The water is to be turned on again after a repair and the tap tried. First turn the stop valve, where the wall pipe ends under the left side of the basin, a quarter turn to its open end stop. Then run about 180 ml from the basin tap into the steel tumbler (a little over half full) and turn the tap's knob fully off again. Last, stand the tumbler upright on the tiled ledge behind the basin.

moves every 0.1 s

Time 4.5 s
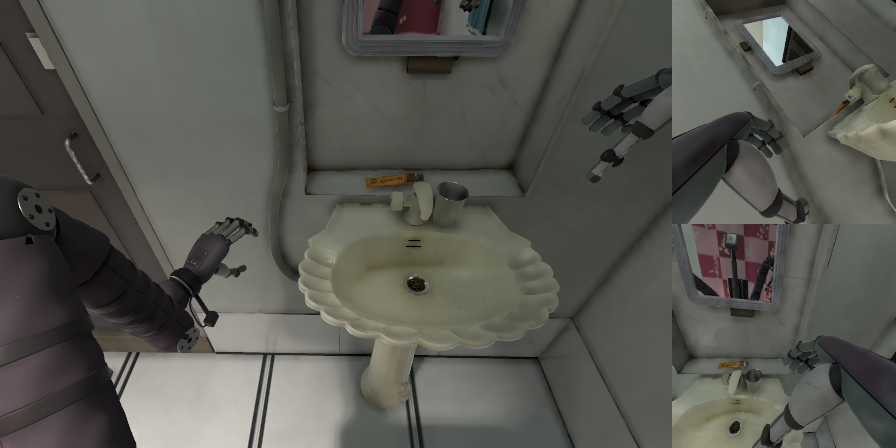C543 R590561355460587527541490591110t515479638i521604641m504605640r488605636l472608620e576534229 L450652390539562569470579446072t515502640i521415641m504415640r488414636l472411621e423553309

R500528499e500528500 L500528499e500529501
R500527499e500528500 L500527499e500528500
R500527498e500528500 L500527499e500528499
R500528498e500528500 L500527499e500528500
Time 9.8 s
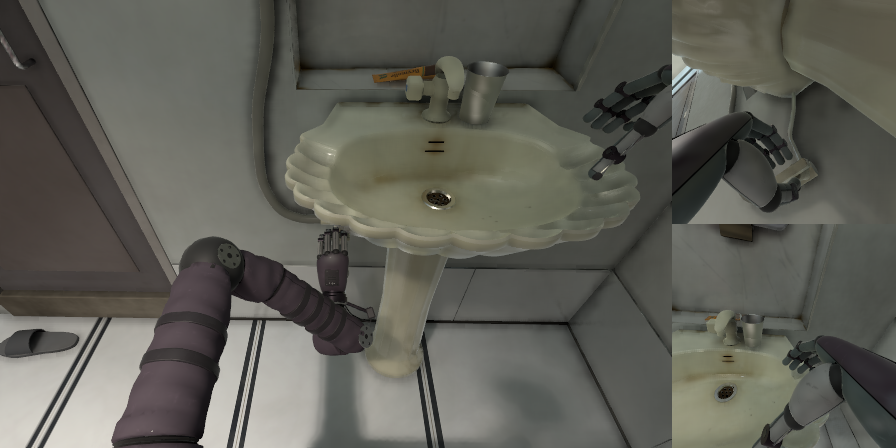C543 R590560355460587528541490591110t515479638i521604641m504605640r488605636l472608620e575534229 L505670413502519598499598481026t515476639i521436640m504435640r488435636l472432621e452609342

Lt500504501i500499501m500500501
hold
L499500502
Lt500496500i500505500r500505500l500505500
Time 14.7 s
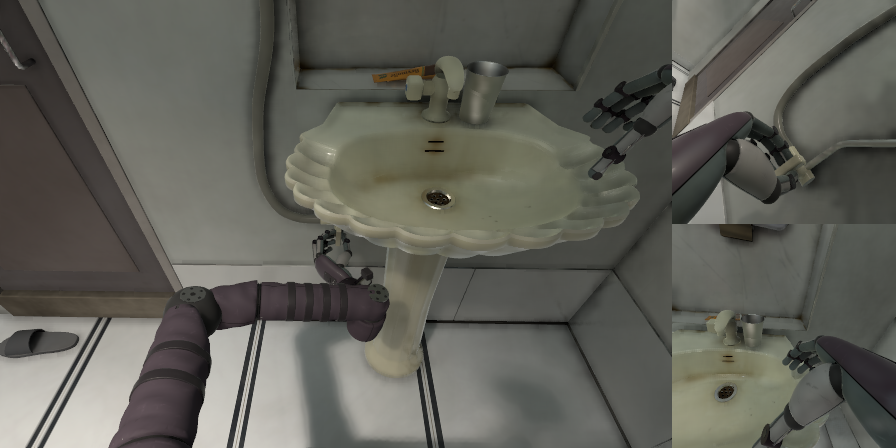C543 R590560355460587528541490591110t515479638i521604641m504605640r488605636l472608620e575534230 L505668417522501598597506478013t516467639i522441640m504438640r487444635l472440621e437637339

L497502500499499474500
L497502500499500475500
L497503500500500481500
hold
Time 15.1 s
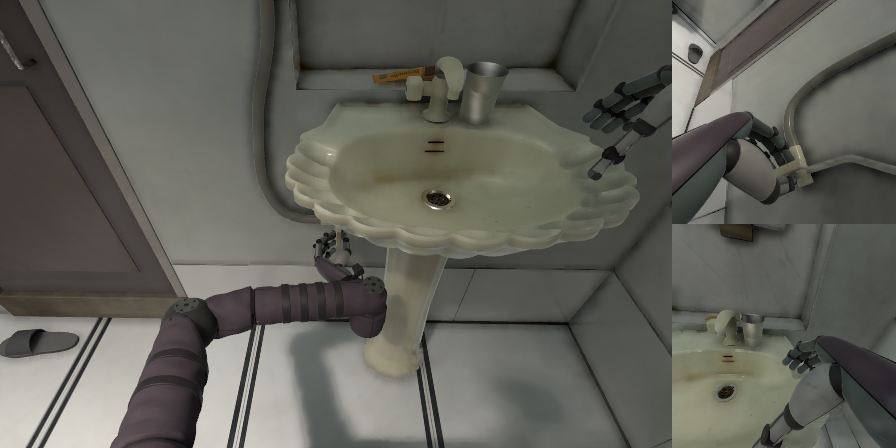C543 R590560355460587528541490591110t515479638i521604641m504605640r488605636l472608620e575534230 L504668417521496598596483479013t513468640i521443639m504438640r487440636l472440621e435643337

L498503500t504471488i498509496m500508497r501506498
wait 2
Lt504477492i499506498m500505498r500504498
Lt501492498i500502499m500502499r500502500
R499499499 Lt500501500i500499500m500499500r500499500l500499500
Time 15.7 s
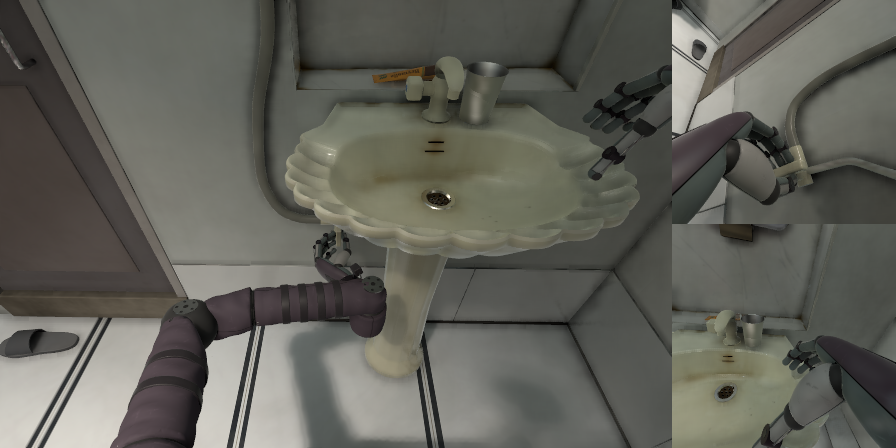C543 R590560355460587528541490591110t515479638i521604641m504605640r488605636l472608620e575534230 L504668417521495598596480479014t513470640i521443639m504439640r488440636l472440621e435644336

Lt500503500i500497500m500496500r500497500l500496500
Lt499504500i500494501m500494501r500495500l500494500
Lt500512499i500489501m500494500r500493500l500492500
Lt501512499i500493501m500499500r500496500
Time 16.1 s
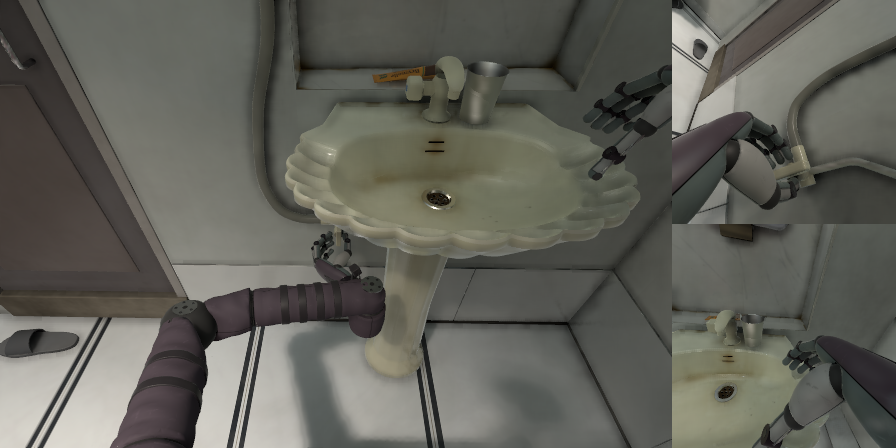C543 R590560355460587528541490591110t515479638i521604641m504605640r488605636l472608620e575534229 L504669417521496598596480479031t513479640i521434640m504433640r488434636l472433621e434644336

Lt502509499i500499501m500501500r500499500
L500498498t501503500i500500501m500500501r500499500l500497500
L500499488t501499500m500499500l500498500
L498499476499501500500t500502500i500495500m500495500r500495500l500495500
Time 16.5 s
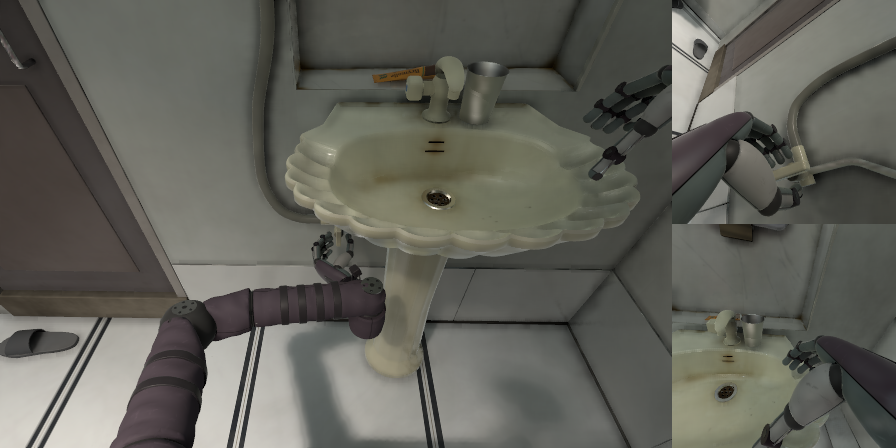C543 R590560355460587528541490591110t515479638i521604641m504605640r488605636l472608620e575534229 L504669415521496598596480479036t515484639i521433641m504433640r488432636l472429621e434644336

L491497460499503502500
L481495450498507504500t500504500i500495499m500495500r500495500l500496500
L467492454497512507500i500498500e442480486
L455489463496517509500t500503500i500497500m500497500r500497500l500497500
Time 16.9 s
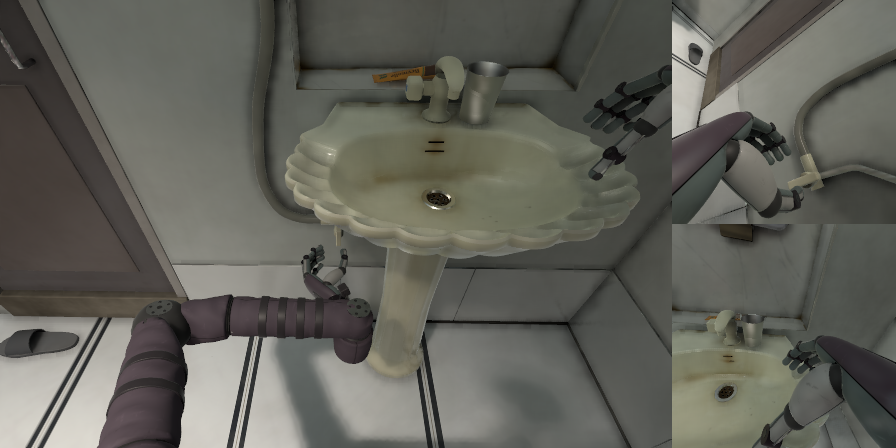C543 R590560355460587528541490591110t515479638i521604641m504605640r488605636l472608620e575534229 L498668401530500596594484471046t515488639i521428640m504427640r488427636l472425621e424641334

L448488473496520511500
L445487477496521512500t500503500i500497500m500497500r500497500l500497500
L445487479495521512500m500498500r500498500
L446487480495521512500t500503500i500498500m500498500r500498500l500498500
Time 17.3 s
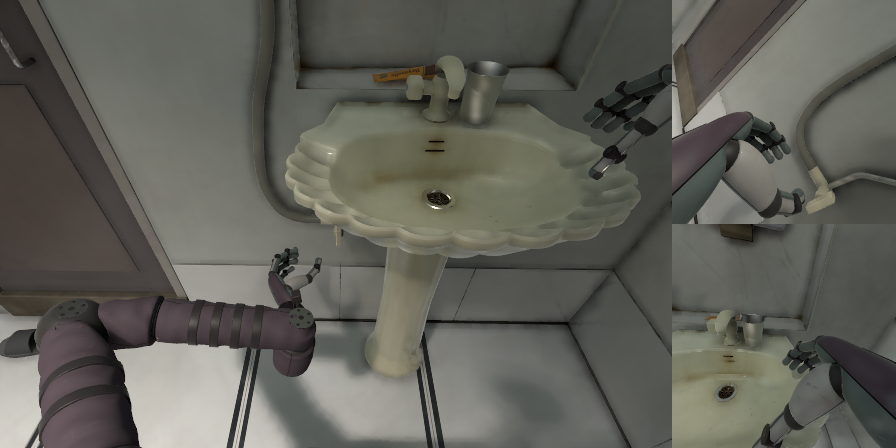C543 R590559355460587527541490591110t515479638i521604641m504605640r488605636l472608620e576534229 L481664394550509586587494450052t515491639i521425641m504424640r488424636l472422621e399625324

L447486482494522512500
L450484484494522512500t500502500i500498500m500498500r500498500l500498500
L453481488494522512500m500499500e468419438
L457478492495522512500m500499500
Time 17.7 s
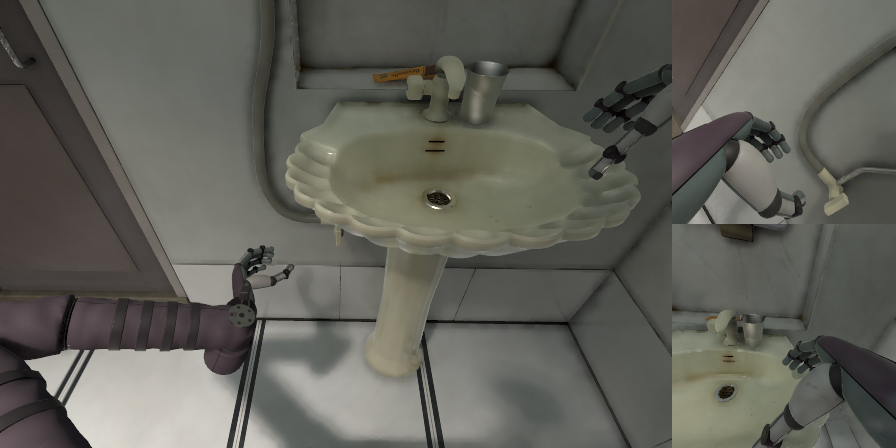C543 R590559355460587527541490591110t515479638i521604641m504605640r488605636l472608620e576534230 L467659389567522571572501431056t514493639i521423641m504423641r488422636l472420621e382599305

L461475496495522512500
L464472500495522512500t501501500i500499500m500499500r500499500l500499500
L466471502494521512500
L468471503494521512500
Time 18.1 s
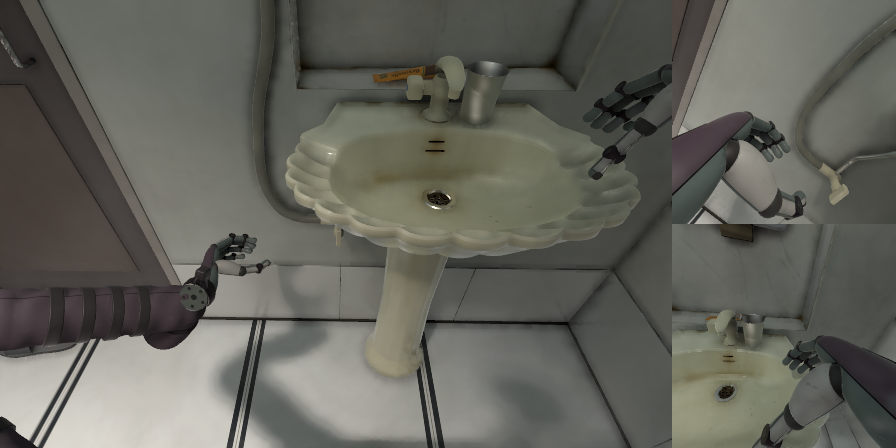C543 R590560355460587527541490591110t515479638i521604641m504605640r488605636l472608620e576534230 L456651388579534552553505416057t515494639i521422641m504422641r488421636l472419621e381577288

L473475503495518511500
L478480502496514509500
L486487501497509506500
hold
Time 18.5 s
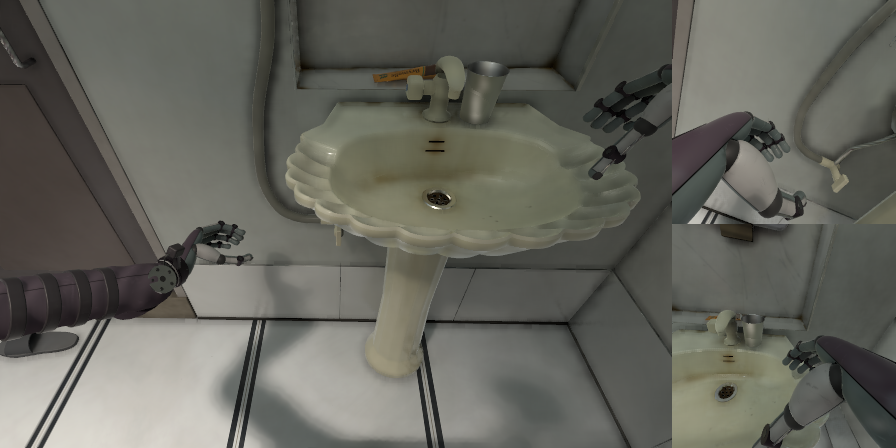C543 R590560355460587528541490591110t515479638i521604641m504605640r488605636l472608620e576534230 L449646389582544537539505408057t515494639i521422641m504422641r488421636l472419621e382569279

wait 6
L501499499
hold
hold
R500498499 L501499500
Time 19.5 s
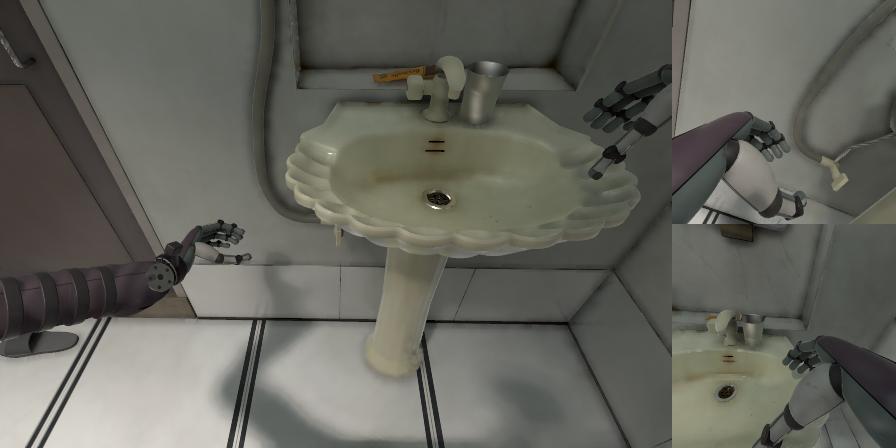C543 R590560355460587528541490591110t515479638i521604641m504605640r488605636l472608620e576534230 L449645388582544537539505408057t515494639i521422641m504422641r488421636l472419621e382569278

R500496499e500497500 L501496500e499499500
R500492499e500492500 L500492500e498495500
R500487499e500487500 L500487499e498489500
R501483499e500482500 L500482499e499484500
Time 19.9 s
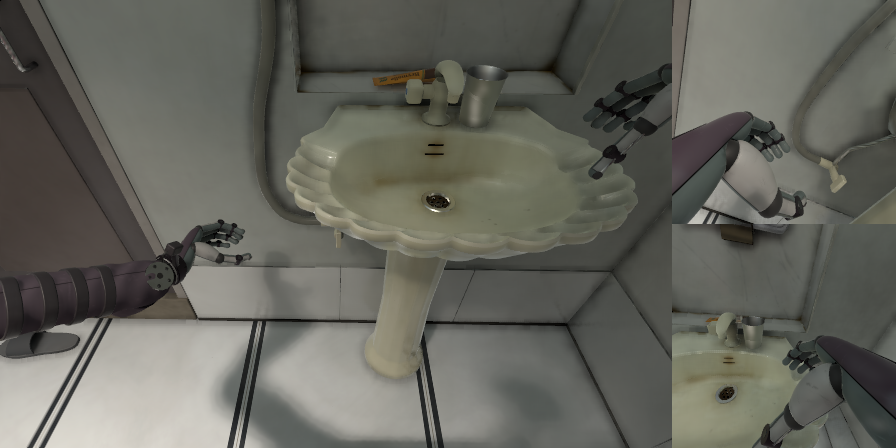C543 R590559355460587528541490591110t515479638i521604641m504605640r488605636l472608620e576534230 L449645389582544537539505408057t515494639i521422641m504422641r488421636l472419621e381570278

R501478499e500478500 L501478499e500479501
R501474499e500475500 L501473500e500475500
R500469499e500473501 L500469500e501471499
R500466499e501472501 L500465500e502468498
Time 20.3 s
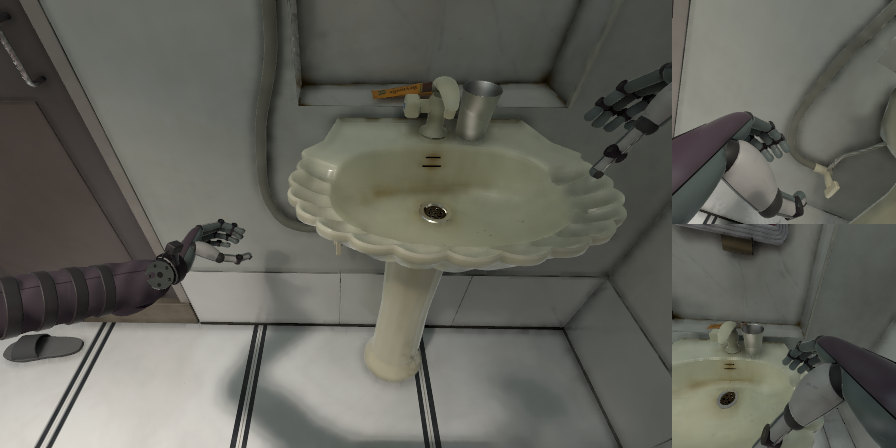C543 R590559355460587528541490591110t515479638i521604641m504605640r488605636l472608620e576535230 L449645389582544537539505408057t515494639i521422641m504422641r488421636l472419621e381570278

R500466499e501472501 L500466499e502468498
R500469499e500472501 L500468499e501470499
R500471499e500472500 L500471499e500472500
R500472499e500472500 L500472499e500472501
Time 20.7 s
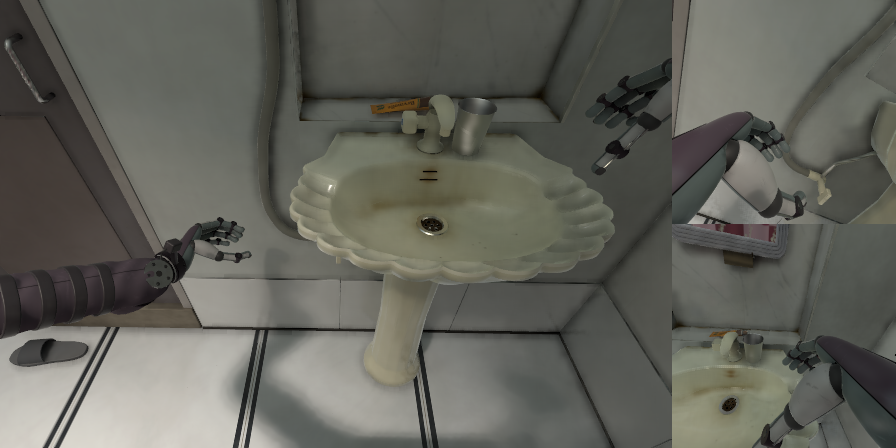C543 R590558355460587528541490591110t515479638i521604641m504605640r488605636l472608620e576535230 L449644389582545537539505408057t515494639i521422641m504422641r488421636l472419621e382569277

R500472499e500472500 L500472499e500472501
R501471499e500472500 L500471499e500472500
R501472499e500472500 L500471500e500473500
R501471499e500472500 L500471500e500472500
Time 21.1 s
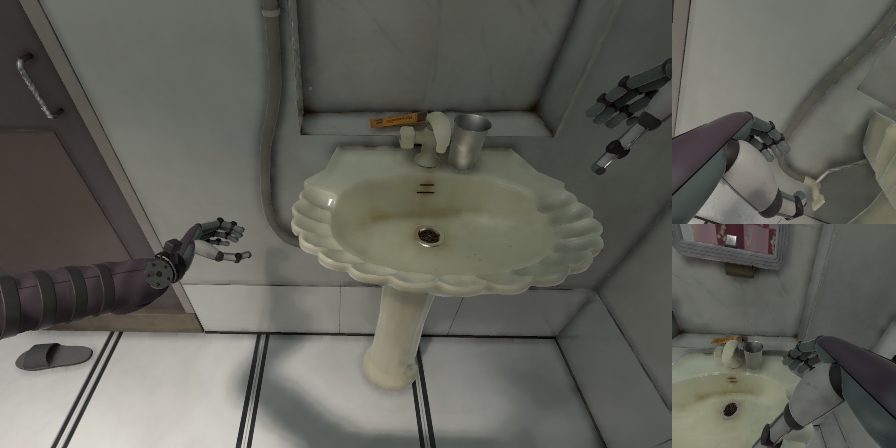C543 R590558355460587528541490591110t515479638i521604641m504605640r488605636l472608620e576535230 L449644389582544537539505408057t515494639i521422641m504422641r488421636l472419621e382569277

R500472499e500472500 L500472500e500473501
R500473499e500472500 L501472499e500473501
R500471499e500472500 L501471499e500472500
R500472499e500472500 L501471499e500472500
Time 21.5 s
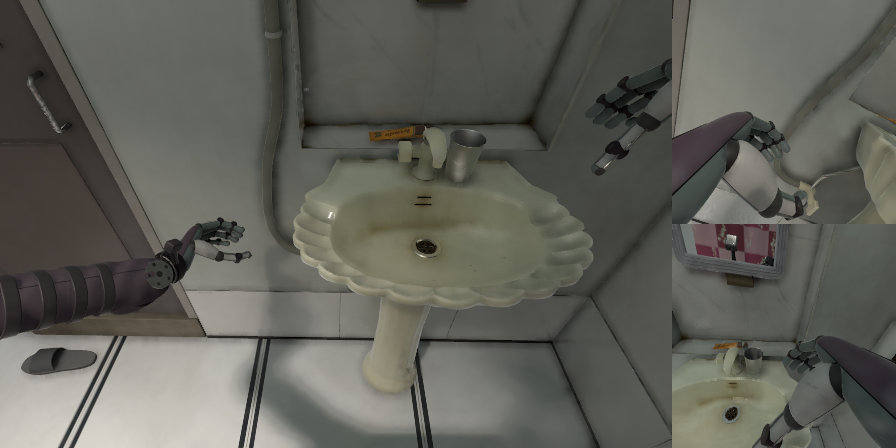C543 R590558355460587528541490591110t515479638i521604641m504605640r488605636l472608620e576535230 L449644389582544537539505408057t515494639i521422641m504422641r488421636l472419621e382569277

R500472499e500472500 L500472499e500473500
R500471499e500472500 L500471499e500472500
R500471499e500472500 L500471499e500472500
R501471499e500472500 L500471499e500472500
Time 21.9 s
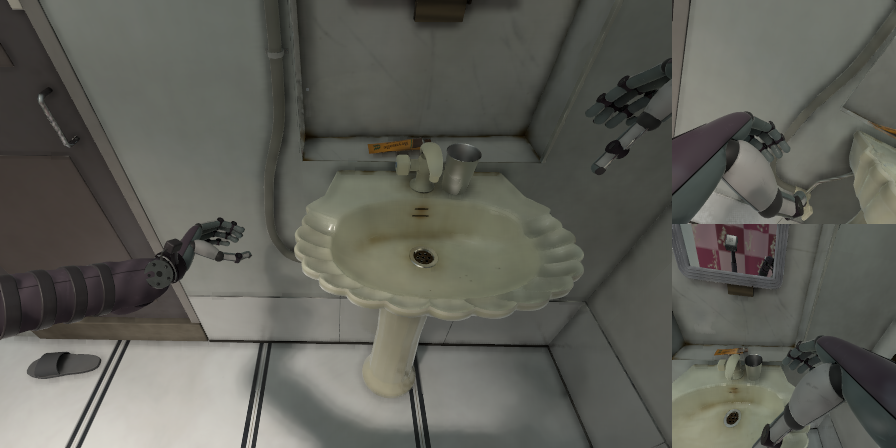C543 R590558355460587528541490591110t515479638i521604641m504605640r488605636l472608620e576535230 L449644389582544537539505408057t515494639i521422641m504422641r488421636l472419621e382569277

R501471499e500472500 L500471499e500472500
R501472499e500472500 L500472499e500473500
R500471498e500472500 L500471499e500472500
R500471498e500472500 L500471499e500472500
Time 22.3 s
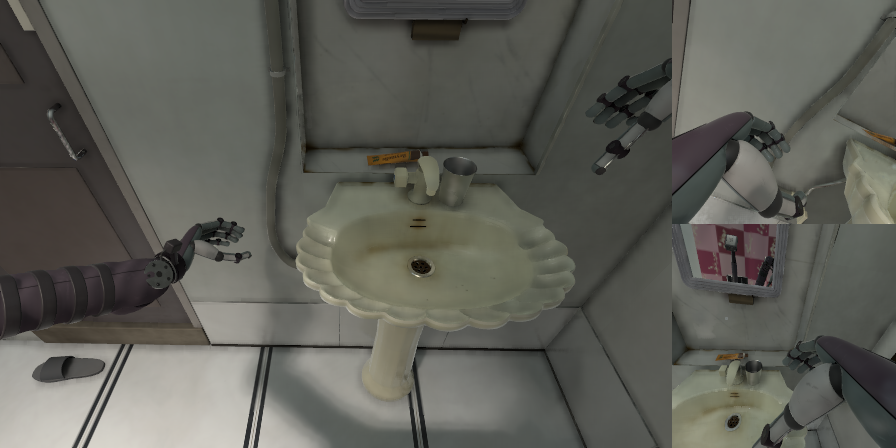C543 R590558355460587527541490591110t515479638i521604641m504605640r488605636l472608620e576535230 L449644388582544537539505408057t515494639i521422641m504422641r488421636l472419621e382569277

R500472499e500472499 L500472499e500473501
R500473499e500472500 L500472500e499473501
R500472499e500472500 L501471500e500472500
R500472499e500472500 L501471500e500472500
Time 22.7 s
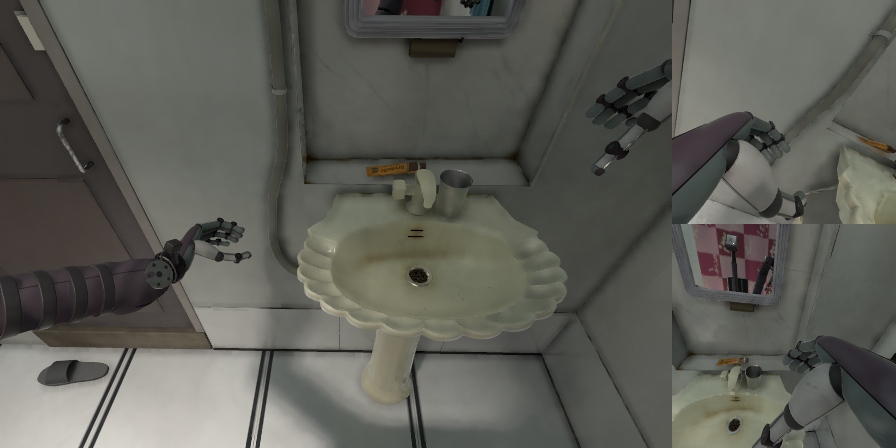C543 R590558355460587527541490591110t515479638i521604641m504605640r488605636l472608620e576535230 L449644389582544537539505408057t515494639i521422641m504422641r488421636l472419621e382569277

R501471499e500472500 L501470499e500472500
R501471499e500472500 L500471499e500472500
R501471499e500472500 L500471499e500472500
R500472499e500472500 L500472499e500473500
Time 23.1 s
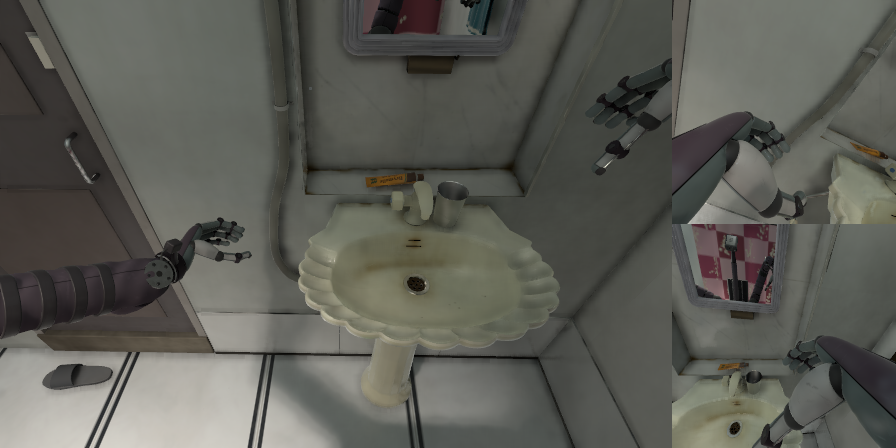C543 R590558355460587528541490591110t515479638i521604641m504605640r488605636l472608620e576535230 L449644389582544537539505408057t515494639i521422641m504422641r488421636l472419621e382569277

R500472498e500472500 L500472499e500473500
R500473498e500472499 L500473499e499474501
R500475498e500472499 L500475499e499475502
R500479499e500473499 L500478499e498478503
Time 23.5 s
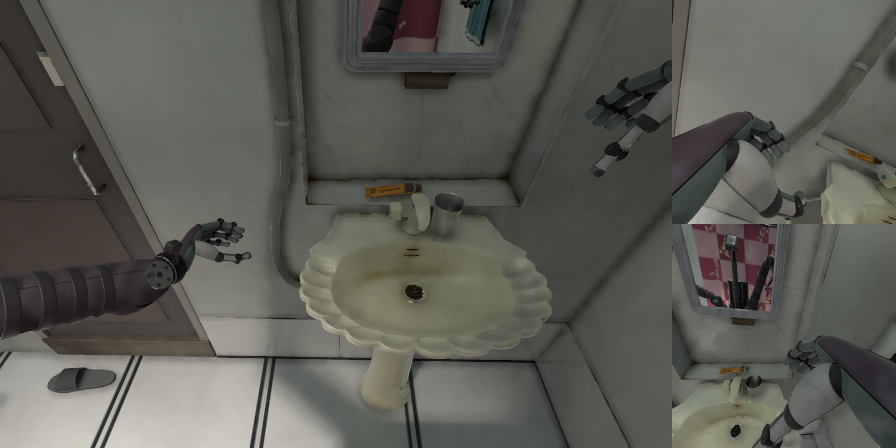C543 R590559355460587527541490591110t515479638i521604641m504605640r488605636l472608620e576535230 L449645389582544537539505408057t515494639i521422641m504422641r488421636l472419621e382570278

R501483499e500479499 L501483499e498482502
R501488499e500486500 L501488499e499488501
L500493499e500494500
L500496499e500497500
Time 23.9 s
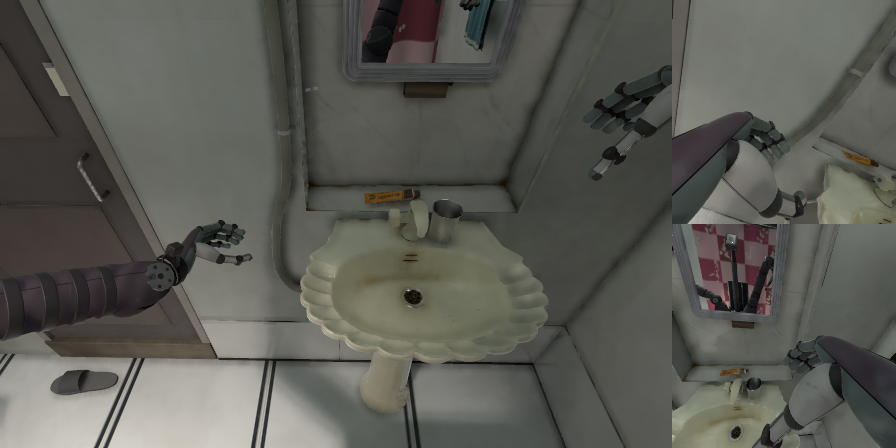C543 R590560355460587528541490591110t515479638i521604641m504605640r488605636l472608620e576534229 L449646389582544537539505408057t515494639i521422641m504422641r488421636l472419621e381570278

Le500499500
hold
hold
R500508504501501501500t500501501 L510497504500502501500
R500518510502502503500i500499500m500499500r500499500l500499500 L521495510500504502500
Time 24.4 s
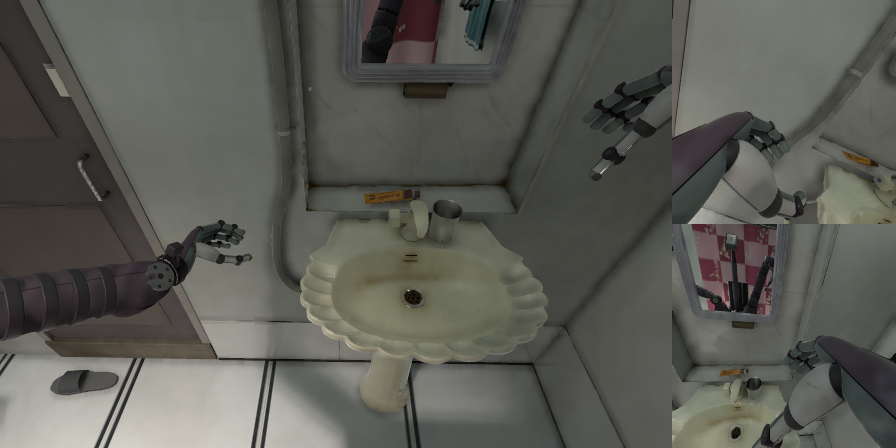C543 R590560355460587528541490591110t515480639i521604641m504605640r488605636l472608620e576534229 L450646389582545536538505408057t515494639i521422641m504422641r488421636l472419621e381569279

R501533519502504506500 L537492519499507504500
R501544527503506508500t500501500r500499500l500499500 L549491525498509505500
R501552531504507509500m500499500l500499501 L557489529498511506500
R500556532504507509500t500501500r500499500 L560489530497512507500
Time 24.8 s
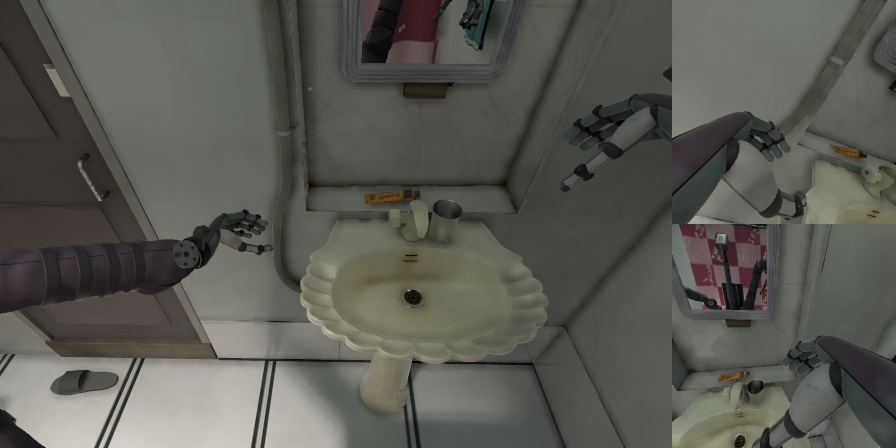C543 R589573363455583532546490588107t515481639i521604641m504604640r488604636l472606620e577533234 L463644395583549528529505405057t515494639i521422641m504422641r488421636l472419621e389566290

R500556532504507509500i500499500m500499500 L561488530497512507500
R500556531504507509500t500501501i500499500r500499500 L562488530498511507500
R500557532504508509500t499500500i500499500m500499500r500499500l500502499 L562490530498511507500
R500556531504508509500t500501500r500499500l500499500 L561492529498510506500
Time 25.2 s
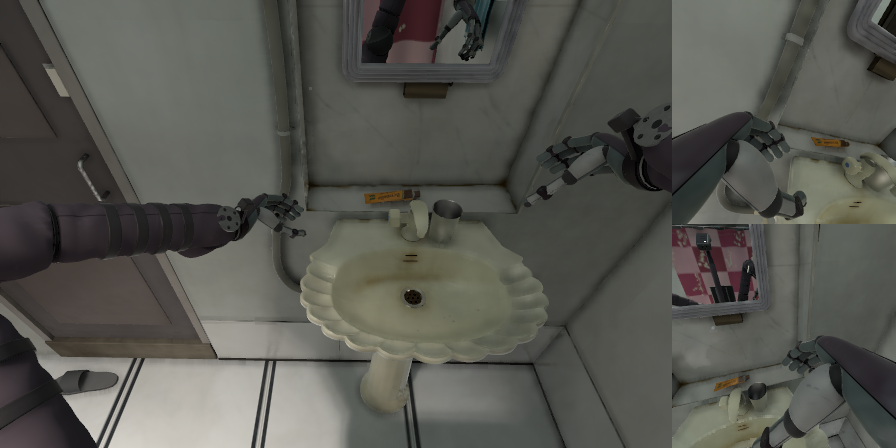C543 R589591374450577540554492584106t515482640i521603641m504603640r488603636l472606621e579532244 L483641405582555515516504401057t515494639i521422641m504422641r488421636l472419621e402563304

R500551529504507508500i500499500m500499500r500499500l500502499 L556495526498509506500
R500545525504506507500 L551498523499507505500
R500541523503506506500t500501500r500499500l500501499 L546500520499506504500
R499540522503505506500t499500500i500499500m500499500l500498500 L545503519499505503500
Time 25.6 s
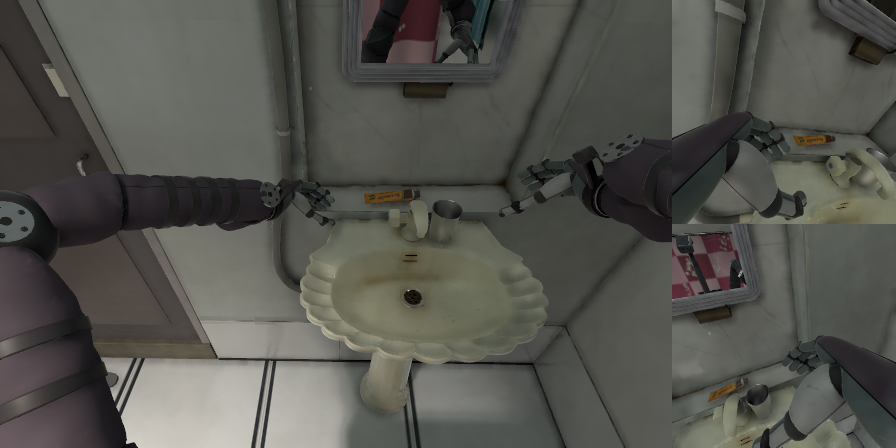C543 R589606384446570546560493580104t515483639i521602641m504602640r488602636l472606621e582533256 L500641412580560506506502400057t515494639i521422641m504422641r488421636l472419621e417562315

R499541523503505506500t499500500l500497500 L545505518499505503500
R499542525503505507500i500499500m500499500r500499500e516515542 L547508519499504503500
R499543526504506507500t500501500i500499500m500499500l500504498 L550510519500504503500
R499546528504506508500t501502501r500499500l500504497 L550511519500504502500
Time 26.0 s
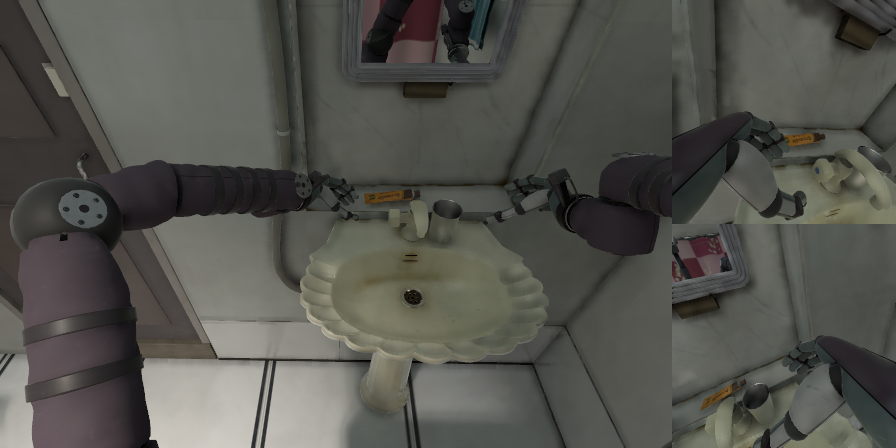C543 R588620392444565551565496576103t514483639i521601641m504601640r488601636l473599624e586537270 L515643418578563501501501400057t515494639i521422641m504422641r488421636l472419621e430565323

R499550530505507509500t501501500i500499500m500499500 L545511517500503502500
R500550531505507509500t500502500r500499500l499504497 L536509514500502502500
R500544527504507508500t500500499i500499500m500499500l499504497 L522505508
R502534521504506506500l499504497 L511501503
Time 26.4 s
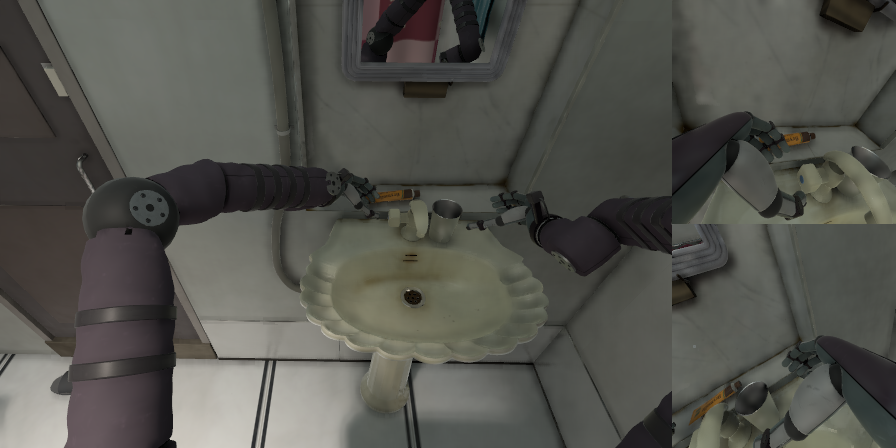C543 R588636402442558558570499571100t515486640i521600641m504600640r488600636l473599624e595547283 L528647423577564498497500400057t515494639i521422641m504422641r488421636l472419621e442569328

R500520513t500499500l500504497
Rl500504497
Rl500504497
Rl499504497
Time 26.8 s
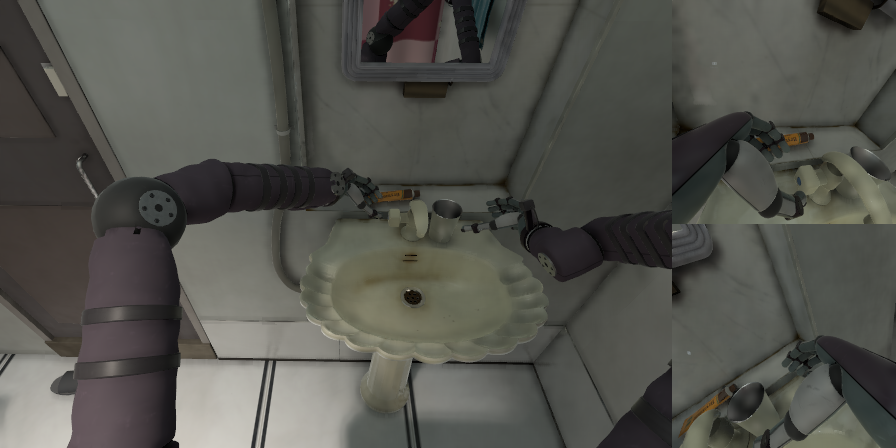C543 R588641406443555561573500569100t515484640i521600641m504600640r488600636l473599624e597551288 L529647423576564499498501400057t515494639i521422641m504422641r488421636l472419621e443569328

R499499499l499504497
Rl499504497 L499499499
Rl500504497
Rl500504497
R497498499l500504497 L498499498
Rl499504497
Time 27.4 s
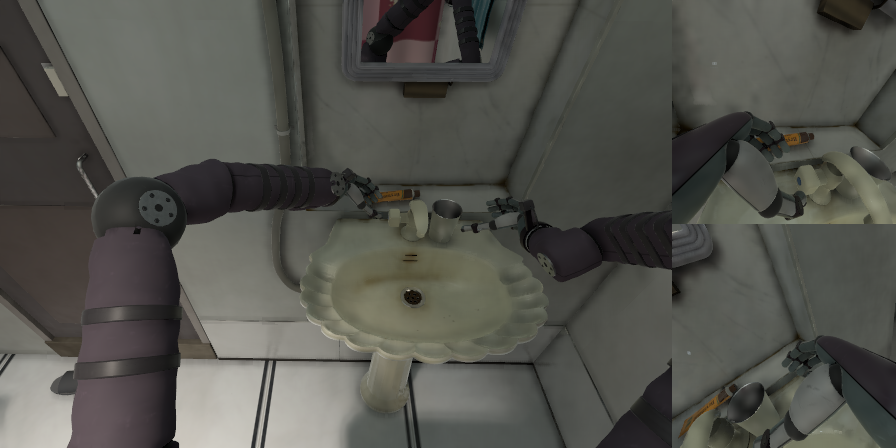C543 R588641406443555561573500569100t515484640i521600641m504600640r488600636l473599624e597551289 L529647423576564499498501400057t515494639i521422641m504422641r488421636l472419621e443569328

Rl499504497
Rl499504497 L498498499
Rl500504497
Rl500504497
Rt500501500i500499500m500499500r500499500l500504497 L499499499
R497501502l499504497
R493505506t500502500i500499500m500499500r500498500l499505497
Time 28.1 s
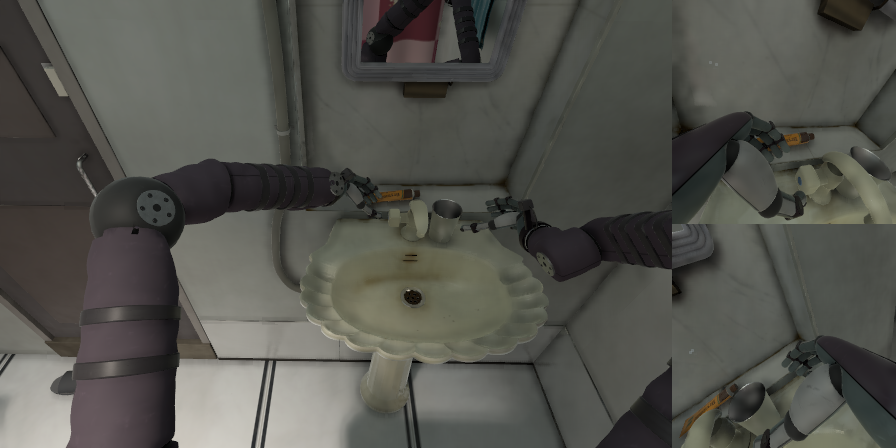C543 R588641406443555561573500569099t515485640i521599641m504599640r488600636l473599624e597551289 L529647423576564499498501400057t515494639i521422641m504422641r488421636l472419621e443569328

R486511512t500504501i500498500m500499500l499502497
R480517517t500508502i500496501m500498500r500497500l500500497
R477519520t500503500i500498500m500499500
R478518520500500500500t500508501i500496500m500497500r500496500l500498498
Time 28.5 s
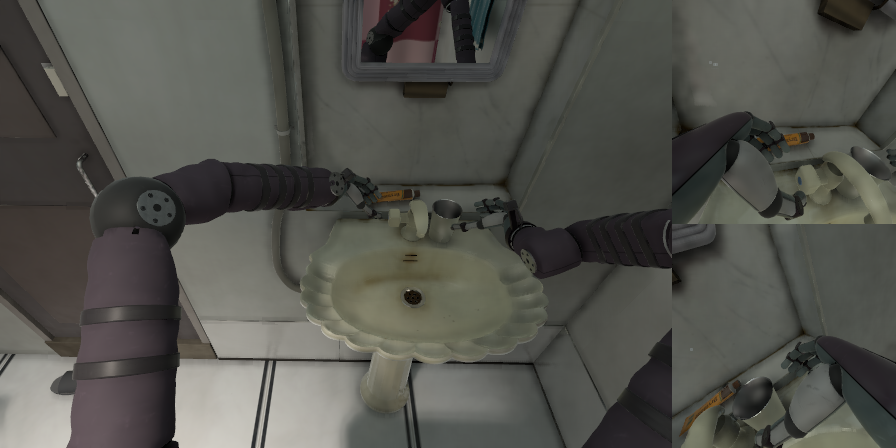C543 R583646411442555561572500569090t515491641i521596641m504598640r488597636l473598621e596554295 L529647423576564499498501400057t515494639i521422641m504422641r488421636l472419621e443569328

R480517519t500498499i500500499m500499500
R480516518t500505501i500496500m500496500r500497500l500498500
R483514516t500497499i500499500m500499500
R485512513t500506501i500495501m500497500
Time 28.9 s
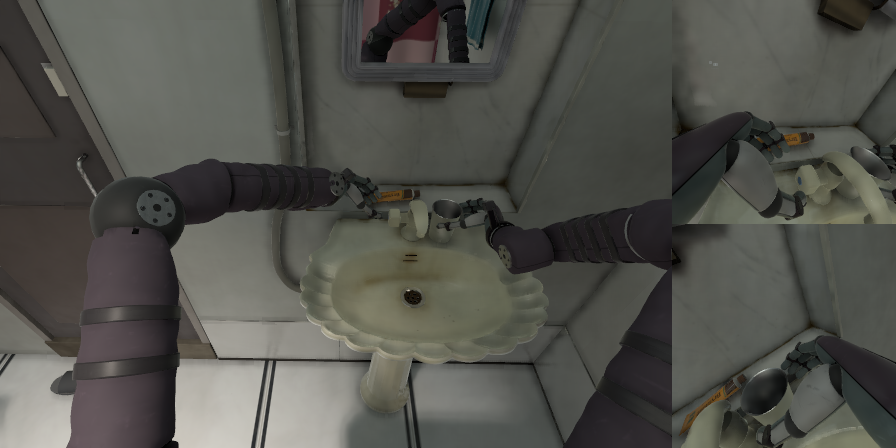C543 R577652417442555561572500569085t515494641i521593641m504594640r488593636l473596621e594558302 L529647423576564499498501400057t515494639i521422641m504422641r488421636l472419621e443569328

R490508509t500499499i500498500m500499500
Rt500507501i500494500m500496500
R497501501t500499500i500499500m500499500
Rt500496499i500499500m500499500r500499500l500499500
